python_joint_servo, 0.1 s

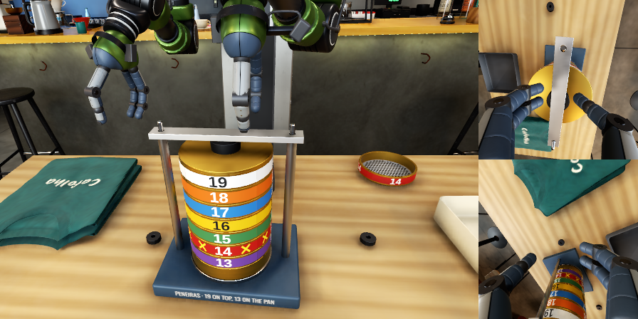R joints -5 -13 129 -21 -69 -156, 467 -236 272, 19 -7 -98, -92 34 -21, 66, tips 0 -43 146, 12 40 147, -12 41 147. L joints -23 22 100 -13 -89 -161, 580 33 322, -9 0 -100, 100 0 -9, 45, tips 0 32 146, 12 -30 147, -12 -30 147. Torso joints 791. Base. Camera 1022 82 485, -87 -12 -48, -12 99 -3
right.servo_j([-0.092, -0.223, 2.252, -0.374, -1.196, -2.715])
right.gripper.move(0.066)
right.move_thumb(0.000, -0.043, 0.146)
right.move_index(0.012, 0.040, 0.147)
right.move_middle(-0.012, 0.041, 0.147)
left.servo_j([-0.398, 0.384, 1.753, -0.223, -1.560, -2.811])
left.gripper.move(0.045)
left.move_thumb(0.000, 0.032, 0.146)
left.move_index(0.012, -0.030, 0.147)
left.move_middle(-0.012, -0.030, 0.147)
torso.move(0.791)
base.move(0.000, 0.000, 0.000)

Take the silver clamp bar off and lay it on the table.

right.move_index(0.012, 0.041, 0.147)
left.servo_j([-0.399, 0.380, 1.747, -0.226, -1.553, -2.809])
left.move_index(0.012, -0.031, 0.147)
